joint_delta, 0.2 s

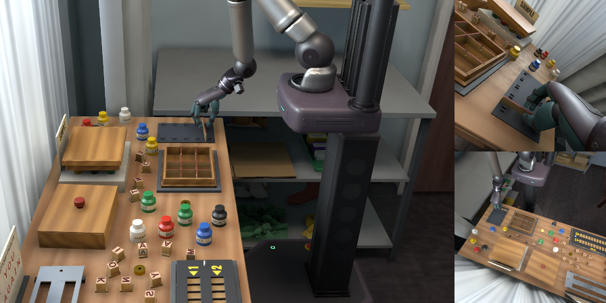R joints 26 49 -14 135 -44 -50 9, 372 -135 840, 7 1 -100, 100 4 7, 11, tips 14 34 124, 23 60 125, 6 60 125, -10 40 66, -21 39 59. Torso joints 736. Base. Camera 465 1538 1693, -9 -86 -50, -100 8 5

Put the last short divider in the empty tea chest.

R500518502494510490492501t500500500i500500500m500500500r500500499l500500500 B500500500
